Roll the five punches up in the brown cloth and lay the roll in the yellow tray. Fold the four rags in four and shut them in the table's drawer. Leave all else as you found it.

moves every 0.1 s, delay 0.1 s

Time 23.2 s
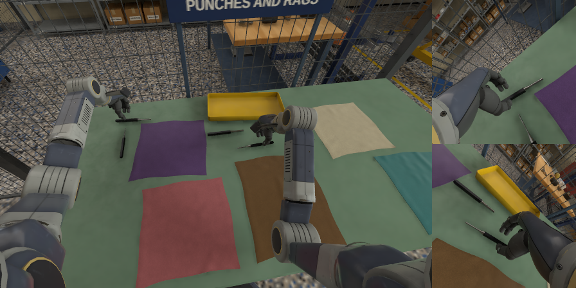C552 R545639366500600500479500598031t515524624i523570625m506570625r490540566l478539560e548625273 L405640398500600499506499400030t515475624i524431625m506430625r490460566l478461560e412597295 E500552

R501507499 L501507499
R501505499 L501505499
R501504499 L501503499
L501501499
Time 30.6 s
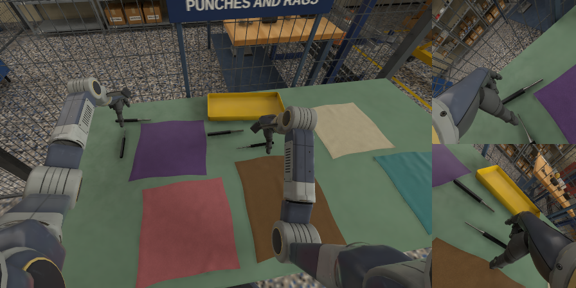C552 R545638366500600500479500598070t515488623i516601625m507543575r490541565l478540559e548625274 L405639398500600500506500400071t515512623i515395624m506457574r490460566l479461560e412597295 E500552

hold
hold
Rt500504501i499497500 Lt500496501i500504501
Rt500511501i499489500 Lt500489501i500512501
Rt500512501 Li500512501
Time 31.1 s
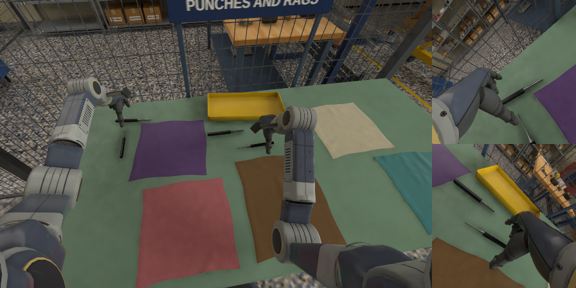C552 R545638366500600500479500598062t515492624i515596627m507543575r490540566l479539560e548625274 L405639398500600500506500400064t515507624i515401626m506457574r490460566l479461560e412597295 E500552

Rt500512499i500494498 Lt500489499i500510499
Rt500511493i500492488 Lt500490494i500510489
Rt500512486i501488482 Lt500488487i500512483
Rt500511484i501490484 Lt501488484i501510484
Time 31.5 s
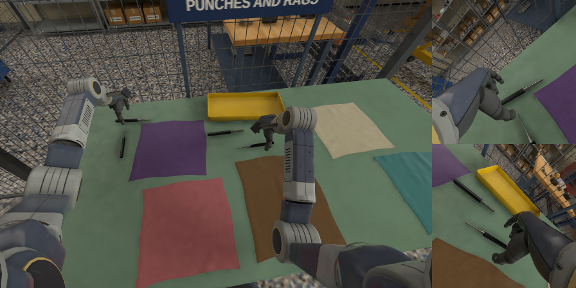C552 R545638366500600500479500598041t515507621i515584619m507543575r490540566l479539560e548625274 L405639398500600500506500400043t515494621i515416620m506457574r490460566l479461560e412597295 E500552

Rt501511488i501491492 Lt501490488i501510492
Rt501512495i501490499 Lt501487494i501511498
Rt501510498i501490500 Lt501490498i501505500
Rt501508499i501495500 Lt501496499i501505500
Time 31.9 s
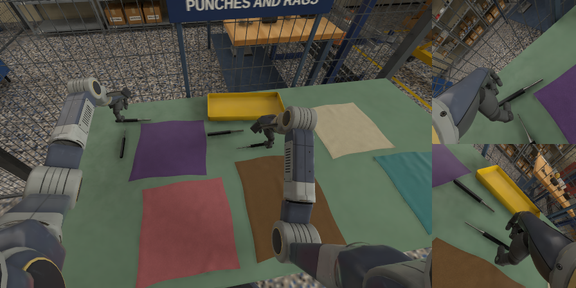C552 R545638366500600500479500598018t517523607i517569608m507543575r490540566l479539560e548625274 L405639398500600500506500400019t517477607i517430608m506457574r490460566l479461560e412597295 E500552

Rt500499500i500499500
Rt500498499i501498499m500500498r500500499l500501499 Lt500501500
Rt500499500i500499500m499500500r500501500l500501500
Rt500503500i500499500r500501500 Lt500497500
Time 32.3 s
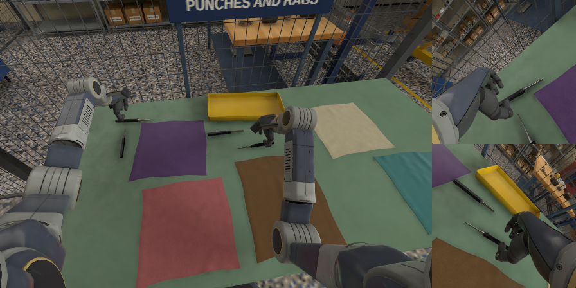C552 R545638366500600500479500598016t517524606i518566607m506543573r490540566l479539559e548625274 L405639398500600500506500400017t517477607i517432608m506457574r490460566l479461560e412597295 E500552

Rt501504500m500500501 Lt500500499i500502499
Rt500502499i500497499m500500499r500500499 Lt500497499i500504499m500500499r500500499l500500499
Rt500501500i500499500m501500500r500499500l500499500 Lt500499500i500501500m500499500r499500500l500499500
Rt500501500i500498500 Lt500496499i500503499m500500499r500500499l500500499
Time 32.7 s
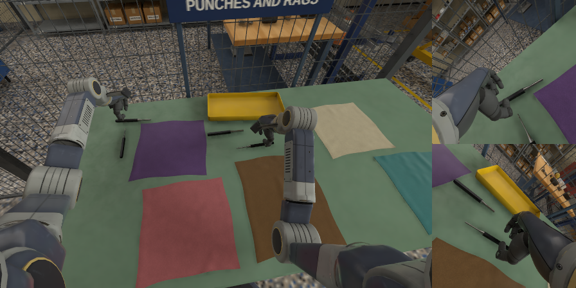C552 R545638366500600500479500598012t517527606i518565607m506543574r490541566l479540560e548625274 L405639398500600500506500400014t517475606i518435607m506457574r490460566l479461559e412597295 E500552

Ri500501501m500500501 Lt500499500i499498500m500500501r500500501l500500501
Li500498500
Ri500501500
hold
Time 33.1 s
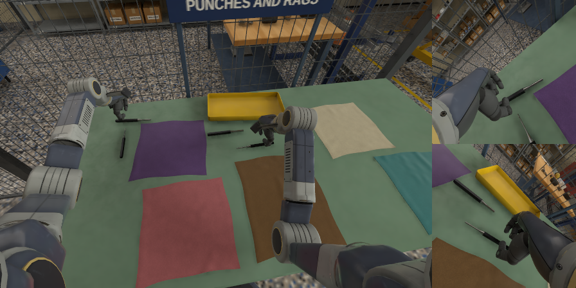C552 R545638366500600500479500598011t517528606i518566608m506543574r490540566l478539560e548625274 L405639398500600500506500400013t517473606i517433607m506457574r490460567l478461560e412597295 E500552

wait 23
R501503499 L500502498
R501507498 L500506498
R501510498 L499509498
R501511498 L499510498
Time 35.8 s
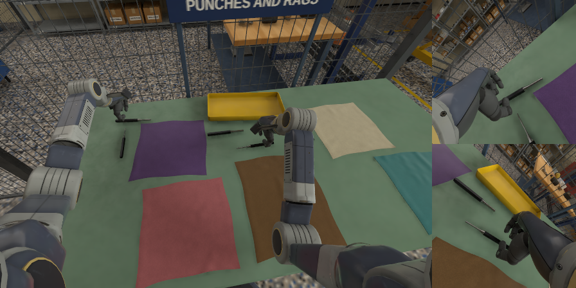C552 R545640365500600500479500598011t517528606i518566608m506543574r490540566l478539560e548626272 L405641397500600499506499400013t517473606i518433607m506457574r490460567l478461560e413598294 E500552

R502512498 L500511498
R501511499 L501511498501500500500
R501511499 L501511498
R501512499 L500511499
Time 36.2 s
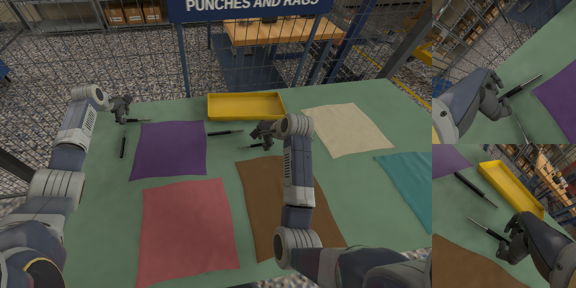C552 R545646365500600500480500598011t517528606i518566608m506543574r490540566l478539560e549627270 L405646397500600500506500400013t517473606i518433607m506457574r490460567l478461560e413599293 E500552

R501511499 L501509499
R500508499 L501507499
L501504499
hold
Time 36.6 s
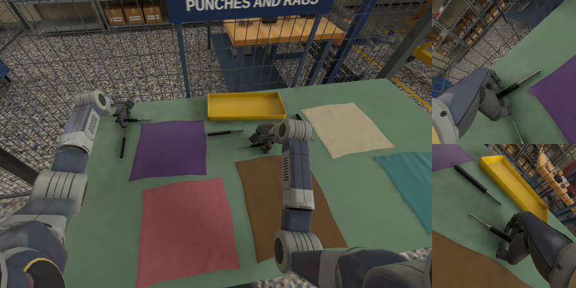C552 R545650365500600500480500598011t517528606i518566607m506543574r490540566l478539560e549627269 L404650397500600500506500400014t517473606i518433607m506457574r490460567l478461560e414600294 E500552

R501500499
R501500499
Lt501500501
hold
hold
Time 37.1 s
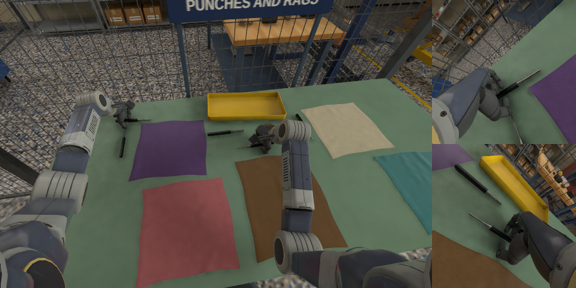C552 R545650365500600500479500598011t517528606i518566607m506543574r490540566l478539560e549627269 L405650397500600500506500400014t517473607i518433607m506457574r490460567l478461560e414600294 E500552

L501499498
Ri499501501
hold
hold
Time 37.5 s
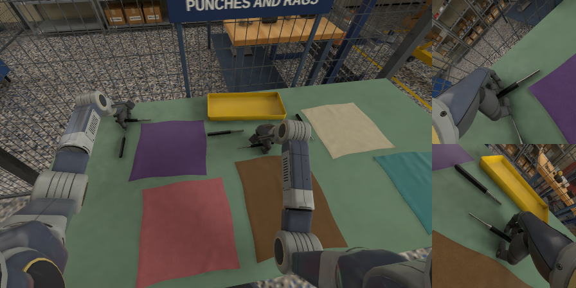C552 R545650365500600500479500598011t517528606i517566608m506543574r490540566l478539560e549627269 L405650397500600500506500400013t518473607i518433607m506457574r490460567l478461560e414600294 E500552

R501501499 L501500499
Lt499500500
R501502499 L501500499
R501502499500501500500
hold
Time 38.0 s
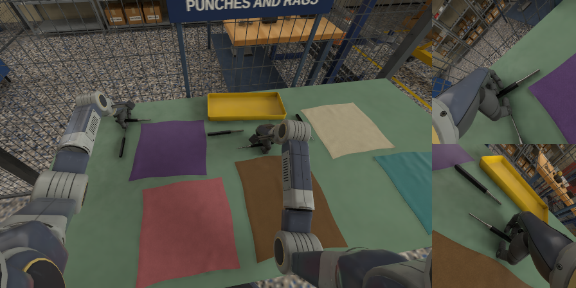C552 R545650366500600500480500598011t517528606i517566607m506543574r490540566l478539560e549627269 L405650397500600500506500400013t517473607i518433607m506457574r490460567l478461560e414600294 E500552

R501501499500500500500
Rt500504500i500497501 Lt500496500i500504501
Ri500496501 Lt500495500
Rt500504500i500495500 Li500505500
Ri500495500 Li501505500
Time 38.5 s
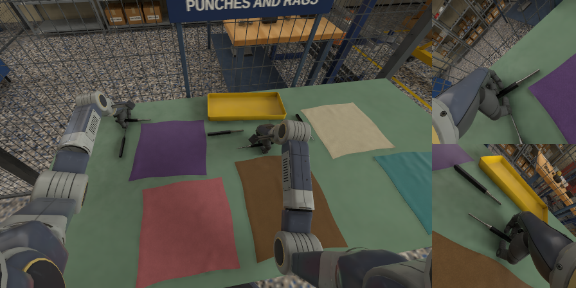C552 R545650366500600501480499598007t517531606i518563608m506543574r490540566l478539560e549627269 L405650397500600500506500400008t517469607i518436608m506457574r490460567l478461560e414600294 E500552

Rt500502500i500495500 Li501505500
Lt500499500i500505500
Rt500502500i500501500 Lt501498500i500499500
Rt500500499i500499500 Lt501500499i500501499r500500499l500500499
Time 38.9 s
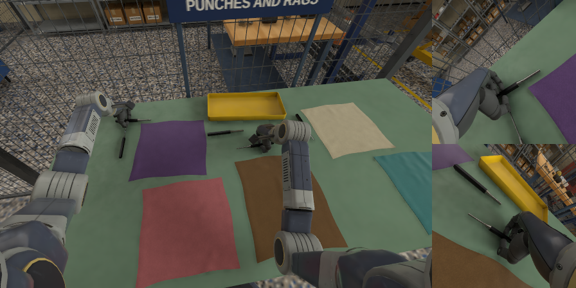C552 R545650366500600500480500598003t517534606i518560607m506543574r490540566l478539560e549627269 L405650397500600500506500400004t517467606i518439608m506457574r490460566l478461560e414600294 E500552

Rt501502499i501497499m500500497r500500497l501501498 Lt501498498i501503498m500500498r500500497l501500498
R500501499 Lm500500497l501500497
Ri500496499m500500497r500500497l501500497 Li500504499m500500497r500500497
Rt500503499i500496499m500500497r500500497l500500497 Lt500498499m500500497r500500497l501500497
Rm500500497r500500497 Lm500500497r500500497
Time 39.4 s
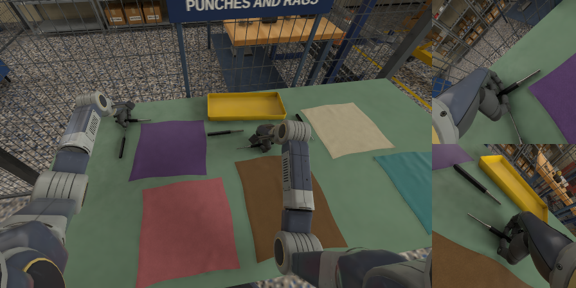C552 R545650366500600500480500598002t518534606i518558607m506543571r490540563l479539557e549627268 L405650397500600500506500400003t518467606i518441607m506457571r490460563l479461557e414600294 E500552

Rm500500497r500500497l500500498 Lt500497499i501504499m500500497r500500497l500500498
Rm500500497r500501497l500501498 Lm500500497r500500497l500500498
hold
R500499499m500500497l500501498 L501497499m500500497r500499498l500499498
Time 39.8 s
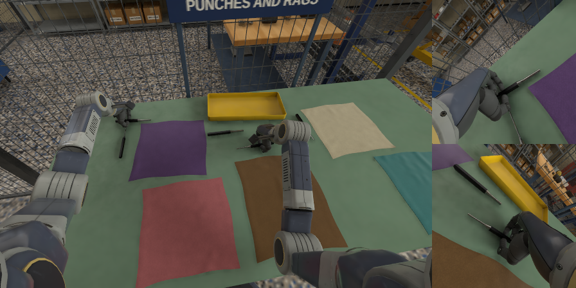C552 R545650366500600500480500598001t518534606i518558607m506543567r490540559l478540554e549627268 L405650397500600500506500400003t518467606i519441607m506457567r490460559l479461554e414600294 E500552

R500496498 L501494499
R500493499m500501498r499501499l500501499 L500491499
R501491499 L500490499i500504499m500499499r499499499l500499499
R501489499 L500489499t499497499
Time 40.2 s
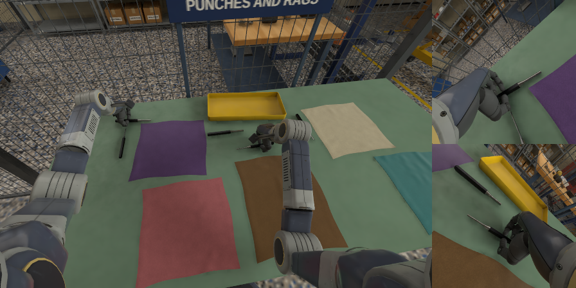C552 R545648365500600500480500598001t518534606i519557607m506544564r490541558l478541552e549627269 L405648397500600500506500400002t518466606i519442608m506456565r490459558l479460553e414600293 E500552

R501489499 L501489498r500498499
R501490500t500504499i501496499r500501499 L501489499t500496499i501505498
R501491499 L500490499t500496498r500499500
R501492499 L500491499
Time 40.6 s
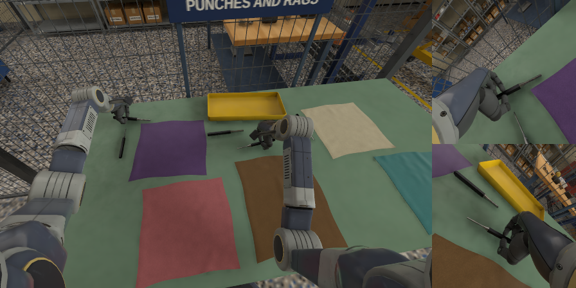C552 R545644365500600500480500598001t518535606i519557608m506544564r490542557l478542552e549627271 L405644397500600500506500400002t517466607i518443608m506456564r490458557l478459552e413599293 E500552

R500493499 L501492499
R500495499 L501494499
hold
R501499499
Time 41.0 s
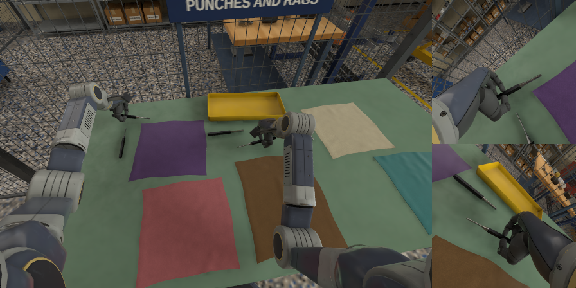C552 R545642365500600500480500598001t518535607i519557608m506544564r490542557l478542552e549626271 L405642397500600500506500400002t517466607i518443608m506456564r490458557l478459552e413599294 E500552

hold
R501498499
R501493496
R502488492
R504486486
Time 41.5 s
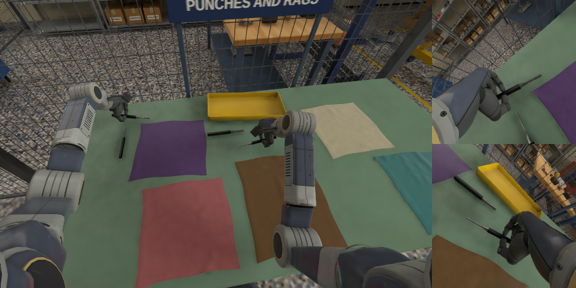C552 R545639363500600500480500598001t518535607i519557608m506544564r490542557l478542552e549626271 L405642397500600500506500400002t517466607i518443608m506456564r490458557l478459552e413599293 E500552

R505486480
R507491474500501500500
R509497471
R509499470499502500500
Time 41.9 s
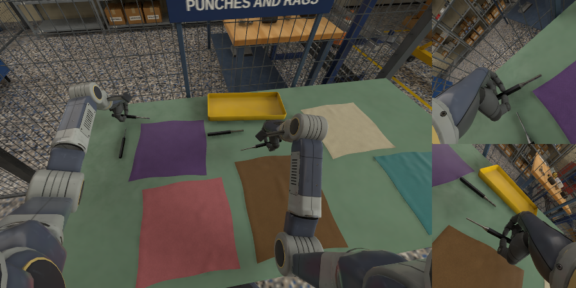C552 R549636352500600501481500598001t518535607i519557608m506544564r490542557l478542552e550629265 L405642397500600500506500400002t517466607i518443608m506456564r490458557l478459552e413599294 E500552

R509499470
R509500470500501501500
R509500470500501501500
R509500470500501500500
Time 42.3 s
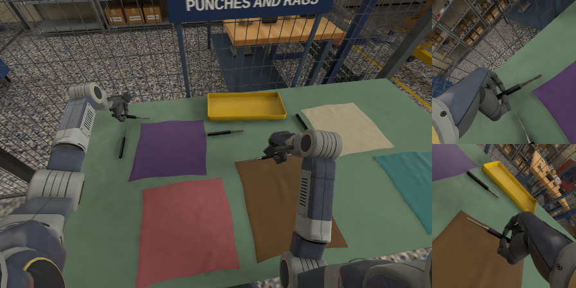C552 R552636339500600501483499599001t518535607i519557608m506544564r490542557l478542552e551631254 L405642397500600500506500400002t517466607i518443608m506456564r490458557l478459552e413599294 E500552

R509499470500501500500
R509500470499502500500
R509501471
R508506476
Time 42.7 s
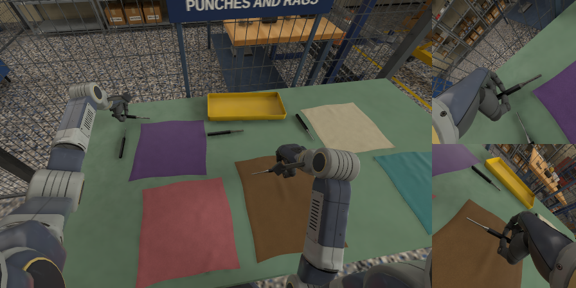C552 R556636327500600500485500599001t518535607i519557608m506544564r490542557l478542552e552632243 L405642397500600500506500400002t517466607i518443608m506456564r490458557l478459552e413599294 E500552

R506512482500501500500
R503515490i500495497
R501515496
R500509499
